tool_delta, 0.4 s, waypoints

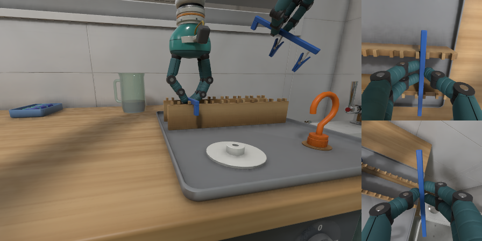R 217 -110 401, -4 72 69, 80 -40 45, 3, tips 0 -10 146, 12 10 147, -12 10 146. L 20 42 383, -1 100 0, -98 -1 -21, 4, tips 0 11 145, 12 -10 146, -12 -10 147. Base. Head 0 14. Camera 1003, 0 25 97, 100 0 0

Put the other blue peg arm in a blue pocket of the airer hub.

R500500500500500500497t500510496i500491496m500491496 L500500498500500500496t500489496i500508497m500508497 B500500500
